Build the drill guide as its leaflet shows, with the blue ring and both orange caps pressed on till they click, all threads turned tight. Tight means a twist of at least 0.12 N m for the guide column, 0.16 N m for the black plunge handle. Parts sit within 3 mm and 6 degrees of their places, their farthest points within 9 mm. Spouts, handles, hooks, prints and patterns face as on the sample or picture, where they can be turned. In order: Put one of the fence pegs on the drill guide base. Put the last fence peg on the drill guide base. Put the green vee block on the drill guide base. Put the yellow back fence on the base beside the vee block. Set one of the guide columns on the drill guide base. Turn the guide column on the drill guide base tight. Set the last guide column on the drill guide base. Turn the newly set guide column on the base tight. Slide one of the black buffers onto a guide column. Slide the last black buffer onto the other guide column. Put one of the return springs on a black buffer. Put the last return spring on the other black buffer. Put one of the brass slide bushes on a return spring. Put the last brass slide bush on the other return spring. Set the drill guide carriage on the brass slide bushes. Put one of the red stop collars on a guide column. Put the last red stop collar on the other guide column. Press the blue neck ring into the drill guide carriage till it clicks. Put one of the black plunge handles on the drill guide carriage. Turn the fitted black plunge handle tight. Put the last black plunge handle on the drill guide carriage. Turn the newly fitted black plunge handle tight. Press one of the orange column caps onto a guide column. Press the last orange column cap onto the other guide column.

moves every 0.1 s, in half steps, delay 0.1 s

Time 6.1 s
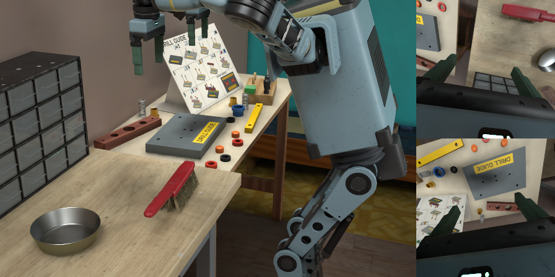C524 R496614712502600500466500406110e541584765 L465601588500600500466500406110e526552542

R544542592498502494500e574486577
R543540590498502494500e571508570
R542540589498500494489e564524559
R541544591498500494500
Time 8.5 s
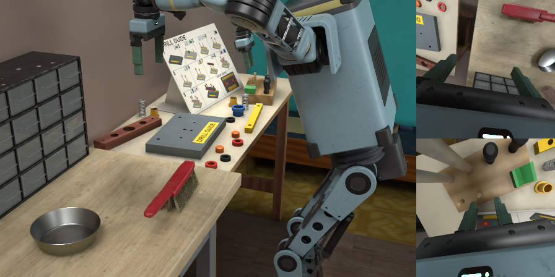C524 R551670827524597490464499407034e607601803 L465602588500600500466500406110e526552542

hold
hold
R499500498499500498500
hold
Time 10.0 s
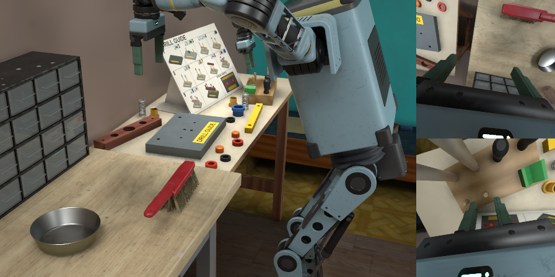C524 R552672829524597490464500407034e606602803 L465602588500600500466500406110e526552542

R515550494
R509552496
R506546498
R504536498
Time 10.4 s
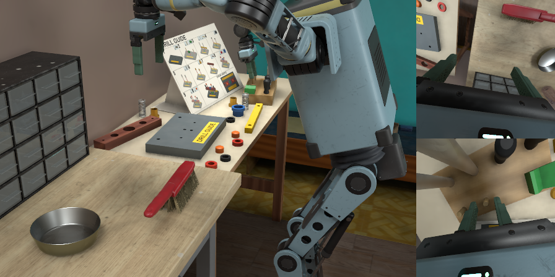C524 R555683828524596490464500407034e607605802 L465602588500600500466500406110e526552542

R504520498
hold
R501500502503500501500
R500500500503500501496
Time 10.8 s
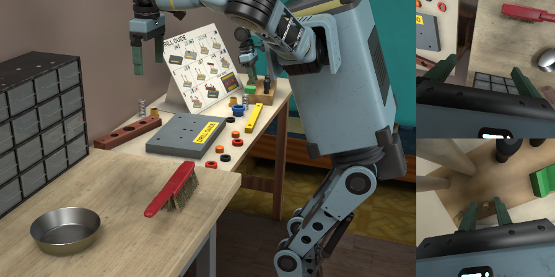C524 R555686828524597491464500407034e607606802 L465602588500600500466500406110e526552542

R500498500500500500500
R500498500500500500496
hold
R500500500500500500496
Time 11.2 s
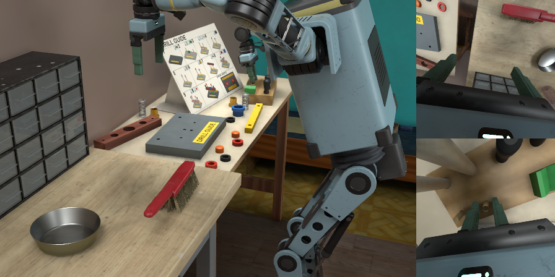C524 R555686828524597491464500407026e607606802 L465602588500600500466500406110e526552542

hold
R500500500500500500496
hold
R500500500500500500496
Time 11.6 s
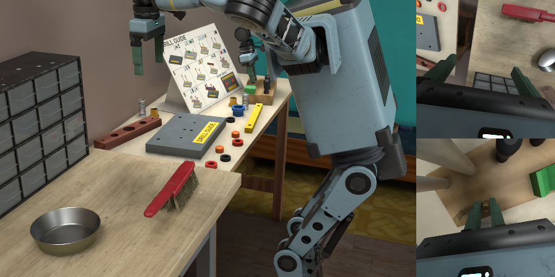C524 R555686828524597491464500407018e607606802 L465602588501600500466500406110e526552542

hold
R500502500500500500496
hold
R500500500500500500497
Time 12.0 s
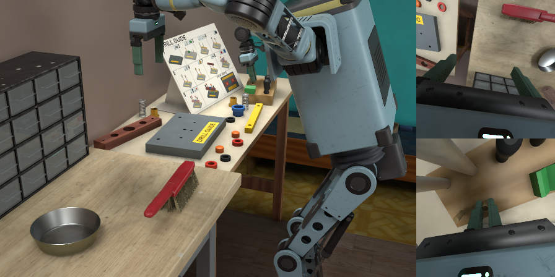C524 R555686828524597491464500407011e607606802 L465602588500600500466500406110e526552542

hold
hold
hold
R500478500
R495456493
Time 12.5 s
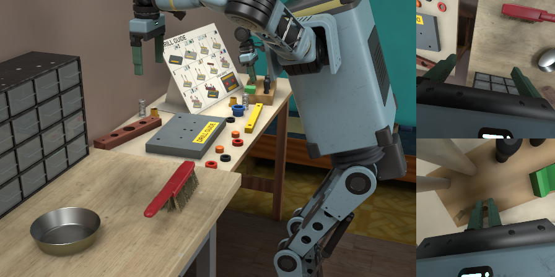C524 R555685828524597491464500407011e608606802 L465602588501600500466500406110e526552542

R473452468500502500500
R452460438497504499500e481486502
R438474422499506498500
R432486416500506500500
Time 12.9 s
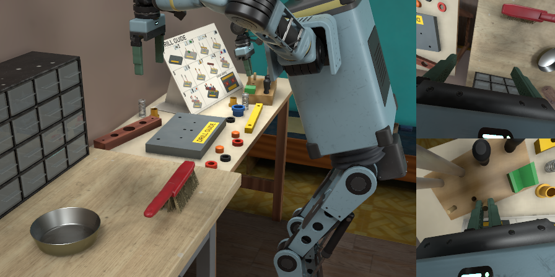C524 R546676817524597490462500408011e605603803 L465602588501600500466500406110e526553543

R431494414500506500500
R433498413498508501500
R433498413498508501500
R430498412500506500500e435502486
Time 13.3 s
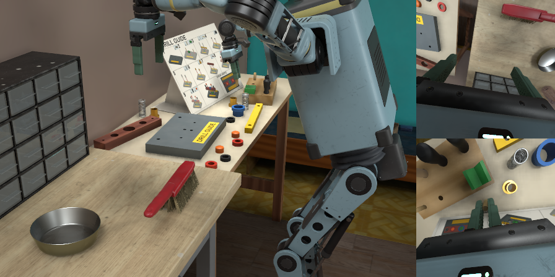C524 R534675801523597489457500410011e597604802 L465601588500600500466500406110e526553542

R430500412500506500500e429502482
R431500414500506500500e430506478
R431500414498506501500e430508473
R431500414498506501500
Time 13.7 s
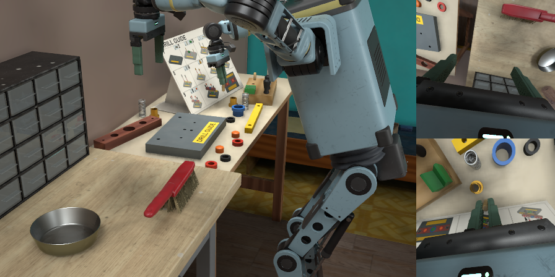C524 R516675779523597488453500412011e578606796 L465602588500600500466500406110e526552542

R431500414500508500500
R433502413500508500500
R433502413500506500500
R433504413500506500500e427504446
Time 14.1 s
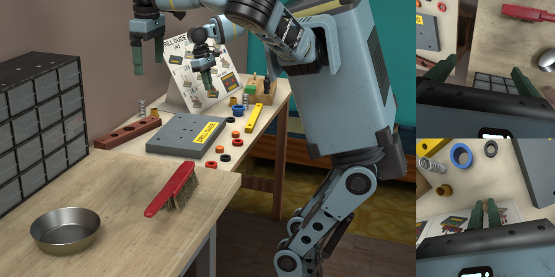C524 R503676763522597487449500414011e566608790 L465602588501600500466500406110e526552543

R431504414498506501500
R431504414499506503500
R433508413500506500500
R434512417500506500500
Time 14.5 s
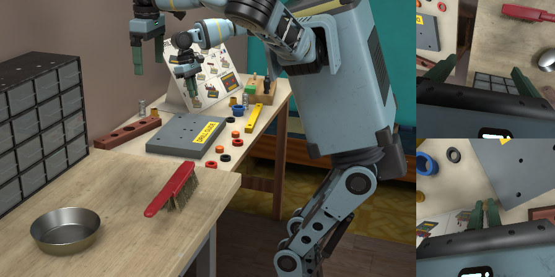C524 R487677742522596485444500417011e547610773 L465602588500600500466500406110e526552542

R441518427501506502500
R455522445501506502500
R476516469
hold
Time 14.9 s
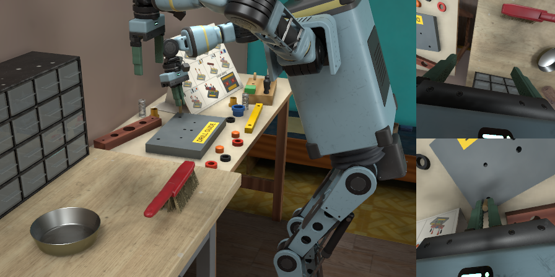C524 R477680730521597485441500419011e539613761 L465602588501600500466500406110e526552542

hold
hold
hold
hold
R501508502501500502495e499496503
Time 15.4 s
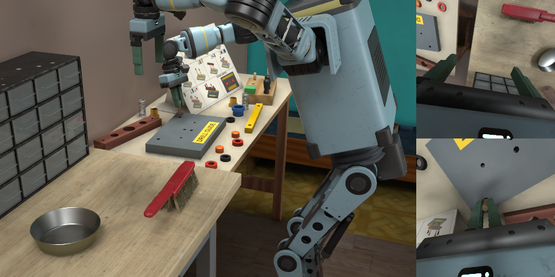C524 R477681730521597485441500419011e538613759 L465602588500600500466500406110e526552542

R501514502
R501516502501500502500
R500516500
R500516500
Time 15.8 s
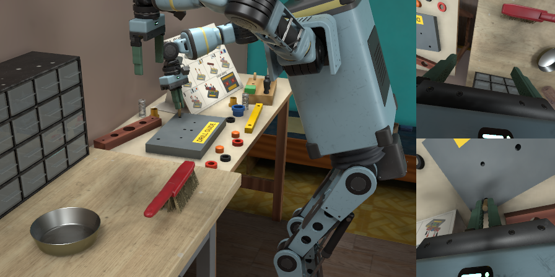C524 R477684731520597485441500419010e539614759 L465602588500600500466500406110e526552542

R500514500
R500512500
hold
hold
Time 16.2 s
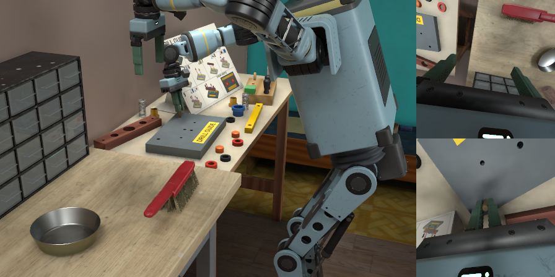C524 R477685730520597485441500419010e538615759 L465602588500600500466500406110e526552542

hold
R500516500
R500526500
R500532500
R500532500
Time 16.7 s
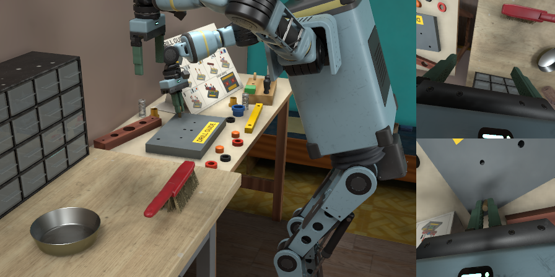C524 R477687730520597485441500419010e538616758 L465602588500600500466500406110e526552542

R500524500
hold
R500510500
R500502500
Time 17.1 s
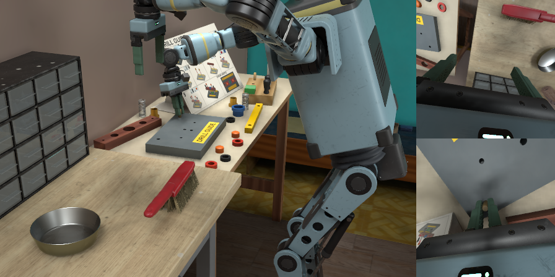C524 R477689730520597485441500419010e538617757 L466602588500600500466500406110e526552542

R500500500
hold
hold
hold
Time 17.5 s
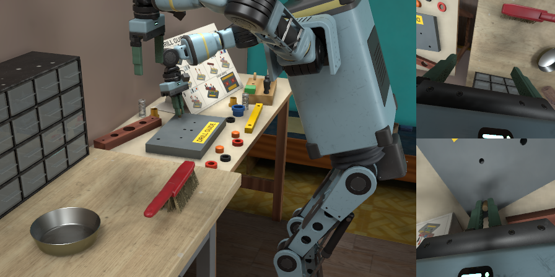C524 R477689730520597485441500419010e539617758 L465602588501600500466500406110e526552542

R500500500500500500512
hold
hold
hold
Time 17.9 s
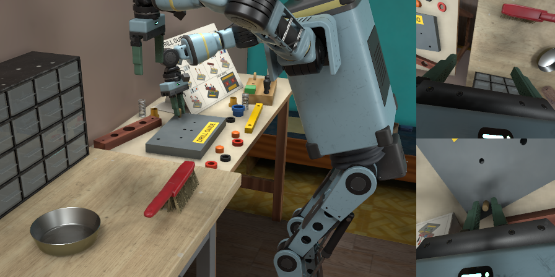C524 R477689730520597485441500419022e539617758 L465601588500600500466500406110e526552542

R498496501
R495474504
R495450513
R514446538500498500500
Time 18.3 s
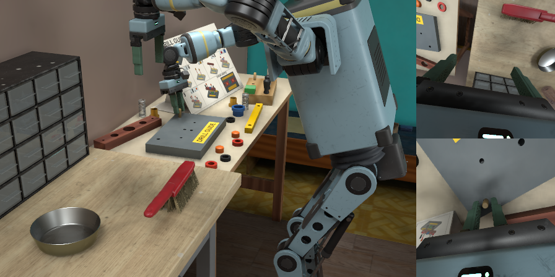C524 R477683732519597485441500419022e539614759 L465602588500600500466500406110e526552542

R537458562500496500500e535470568
R556472580500494500500
R563482586499494498500
R564490590499494498500
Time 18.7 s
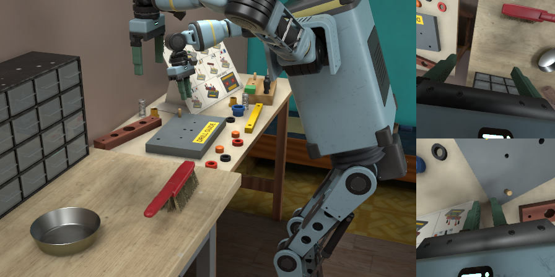C524 R487676747520597486444500417022e549609775 L465602588501600500466500406110e526552542

R564494590499494498500
R564494590499494498500e566486559
R564494590500494500505e566484552
R564494590500494500500e568488547
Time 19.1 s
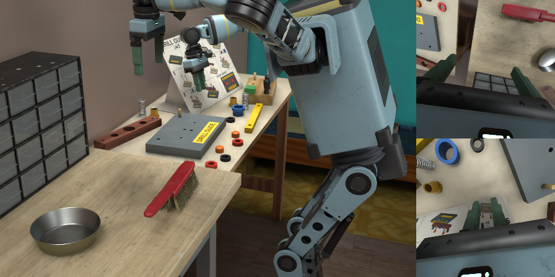C524 R499675764521597487448499415025e560608785 L465602588501600500466500406110e526552542

R564494590500494500503e567490541
R564496590499494498500
R562494589501494497503
R564496590502494499500
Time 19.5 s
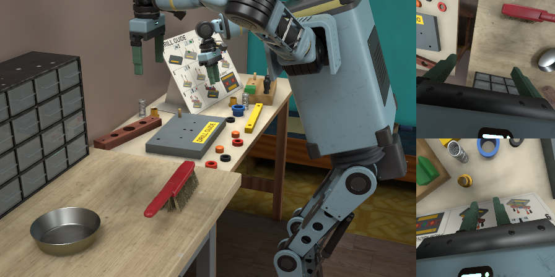C524 R513674784522597487451499413033e575605795 L465601588500600500466500406110e526552542

R564494590500494500500
R564496590500494500500
R564496590500494500500e550488516
R564496590500494500500e547486513
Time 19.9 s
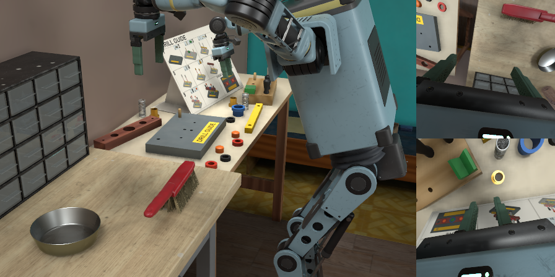C524 R527673803522597489456500410033e588605800 L465602588500600500466500406110e526552542

R563496591502494499500
R565496592501494497500
R564496590499494498500
R564496590500494500500
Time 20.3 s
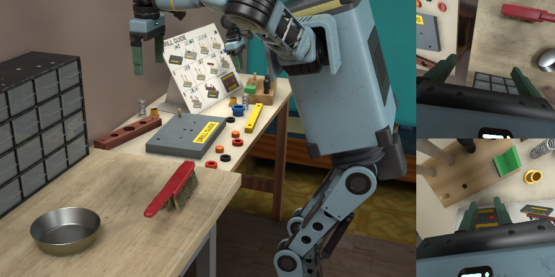C524 R541672823523597489460500408033e597603802 L465602588500600500466500406110e526552542

R563498586502494499500
R554500577502494499500
R545504564
R526502537500498500500
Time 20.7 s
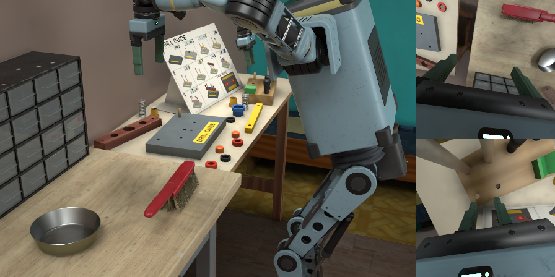C524 R555671842524597490464500407033e602603802 L465602588500600500466500406110e526552542

hold
R498500501
hold
hold
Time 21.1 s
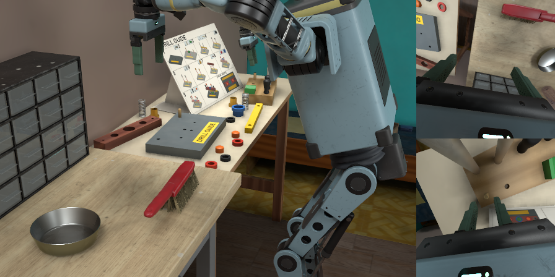C524 R556671843524597490464500407033e602603802 L465602588500600500466500406110e526552542

R503520497
R507542495
R507552497e497510499
R506552498
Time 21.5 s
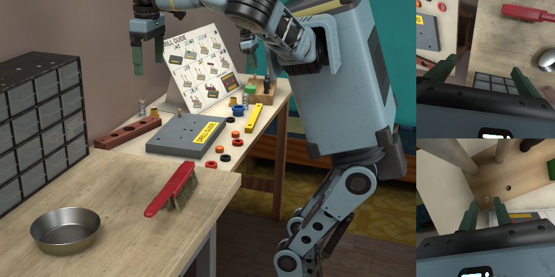C524 R557677843524597490464500407033e602605802 L465602588500600500466500406110e526552542

R506544498
R506534498
R504520498
hold
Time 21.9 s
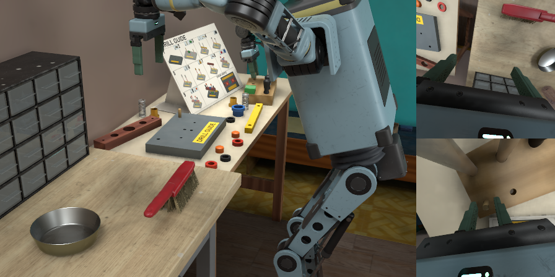C524 R558686842524597490464500407033e601607802 L465601588500600500466500406110e526552542

hold
R500500500502500499496
hold
R500500500500500500496
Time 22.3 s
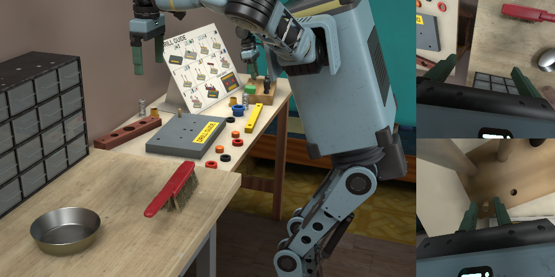C524 R558686842524597491464500407029e601607802 L465602588500600500466500406110e526552542

R500500500500500500496
hold
R500500500500500500496
hold
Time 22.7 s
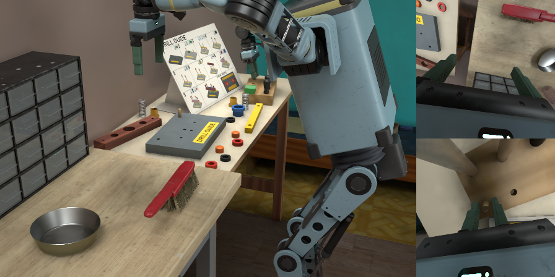C524 R558686842524597491464500407021e601607802 L465602588501600500466500406110e526552542

R500500500500500500496
hold
R500500500500500500496
hold
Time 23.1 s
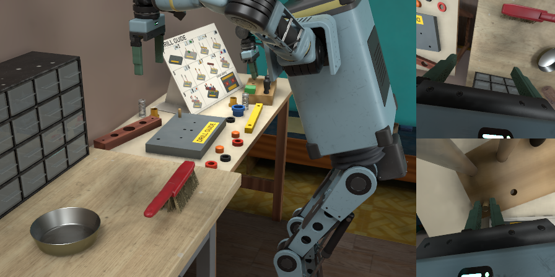C524 R558686842524597491464500407013e601607802 L465602588501600500466500406110e526552542

R500500500500500500496
hold
R500500500500500500497
hold
hold
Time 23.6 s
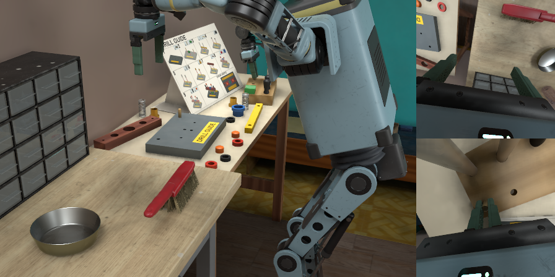C524 R558686842524597491464500407011e601607802 L465602588500600500466500406110e526552542

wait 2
R499478498500498500500
R495456493500494500500
R482452468500474500500
R463460438500454500500
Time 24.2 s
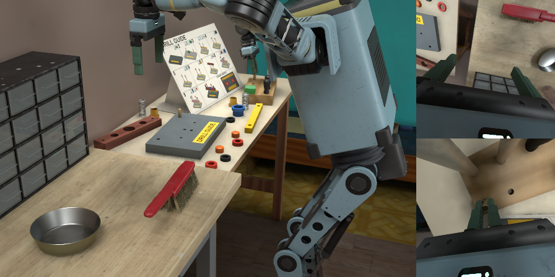C524 R556679840525597493472500404011e604605802 L465601588500600500466500406110e526552542

R453474420500442500500
R449486415500438500500
R448494413500436500500e485492500
R446496414500438500500
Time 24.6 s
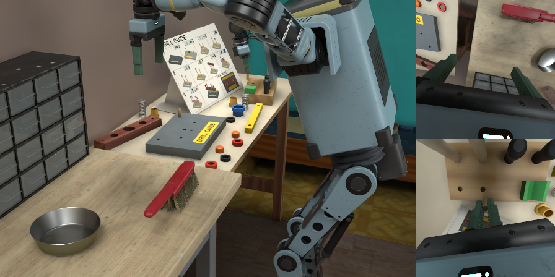C524 R547676824525597504511501401011e605603802 L465602588501600500466500406110e526552542

R445498412499438498500
R446500410499438498500
R444500411500438500500
R445500412500438500500e453500492
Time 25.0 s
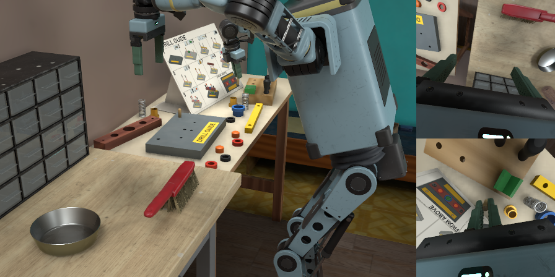C524 R534675803521597516560500420011e596603802 L465602588501600500466500406110e526552542

R444502411500438500500e448498490
R443500411500438500500
R443500411500438500500
R442500410500438500500
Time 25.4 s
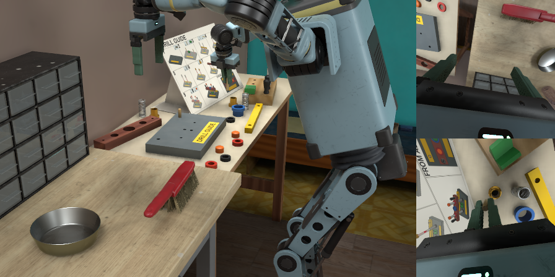C524 R523675786513596523587500451011e587603800 L465602588501600500466500406110e526552543

R444502409500438500500
R444500409500438500500e436498473
R444500409500438500500e437496468
R442500410500436500500e437500464
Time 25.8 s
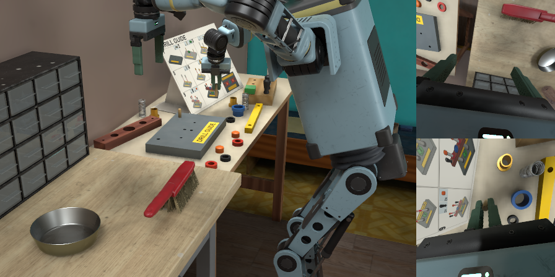C524 R511675766501596526600500495011e574604794 L465602588501600500466500406110e526552543

R443502407500438500500e438502461
R445502406500438500500e439502459
R443500407500438500500e440500456
R442500405498436501500e443500453
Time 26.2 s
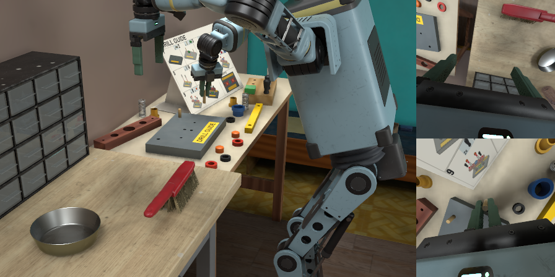C524 R497676744488596523588500547011e556604783 L465602588500600500466500406110e526552543

R444500404498436501500e446502449
R445498406500438500500e449500446
R445502406500438500500e449502441
R444502404500438500500e453502440
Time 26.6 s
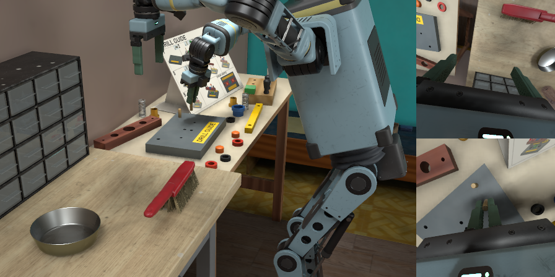C524 R485676723479597515557500582011e545605771 L465601588500600500466500406110e526552543

R446502404501438502500e456504438
R447500405499438503500e459504435
R447504405498436501500
R447504405500436500500
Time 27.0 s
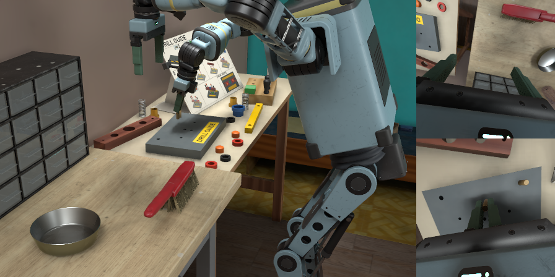C524 R473676702475597503514500599011e536606757 L465601588500600500466500406110e526552542

R448508403500436500500
R449512406501438502500
R457518420501446502500
R467522438500456500500
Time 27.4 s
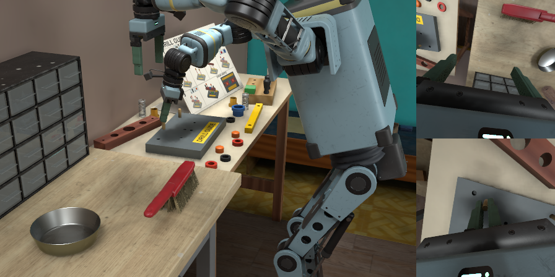C524 R462679683476597493470500595011e530610739 L465602588501600500466500406110e526552542

R482516468498474501500
R495506489
hold
hold
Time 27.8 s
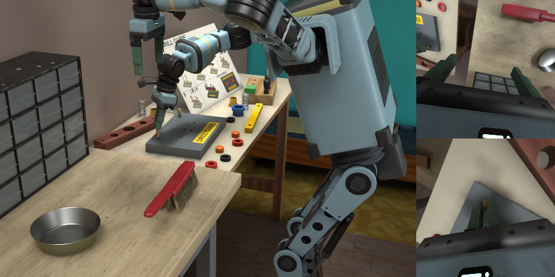C524 R460681678477597489459500591011e529612734 L465602588500600500466500406110e526552542

hold
hold
R499508503502500499495
R501514502
R502516499
